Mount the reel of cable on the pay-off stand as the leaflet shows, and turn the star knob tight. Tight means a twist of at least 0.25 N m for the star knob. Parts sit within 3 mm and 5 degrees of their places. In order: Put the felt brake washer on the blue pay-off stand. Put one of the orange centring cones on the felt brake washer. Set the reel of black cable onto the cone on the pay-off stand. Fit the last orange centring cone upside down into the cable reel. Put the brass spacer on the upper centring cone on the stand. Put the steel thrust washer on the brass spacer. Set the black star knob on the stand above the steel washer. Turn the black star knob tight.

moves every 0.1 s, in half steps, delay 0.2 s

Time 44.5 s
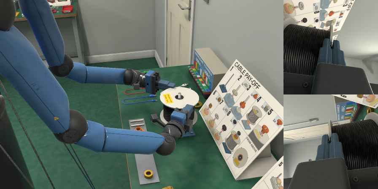C533 R542665480549500587499600500004e445627410 L531665518588500453500400500004e413631515

R496508501 L498506498
R496508501 L498506498
R496508501 L500504498
R496508499 L499504496
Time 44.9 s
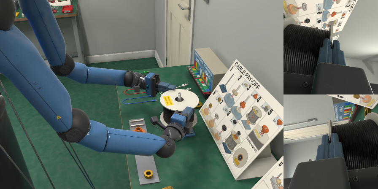C533 R542668480548500588499600500004e447626411 L530668518588500453500400500004e414631515

R496506499 L500504498
R496506499 L500502498
R498504498 L500502498
R496504499 L498502498
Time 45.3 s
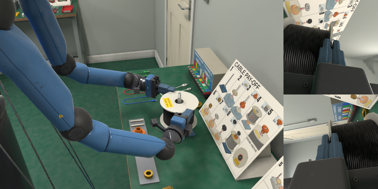C533 R542670480549500587499600500004e449626411 L531670518588500452500400500004e416630516

L498500500
R498500498
L498496498
R498498498
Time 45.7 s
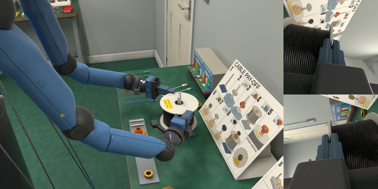C533 R542671480548500587499600500004e450625412 L531671518588500453500400500004e416630516

hold
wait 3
L498494498
hold
L498494498
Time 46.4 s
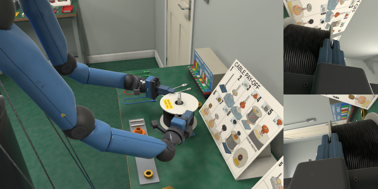C533 R542671480548500588500600500004e450625412 L530671517588500453500400500004e416630516

hold
hold
R498500500500500500528 L498496498500500500528
hold
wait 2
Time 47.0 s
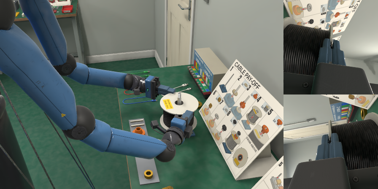C533 R542672480548500588499600501006e451625412 L530671517588501453500400499004e416630516

hold
hold
hold
hold
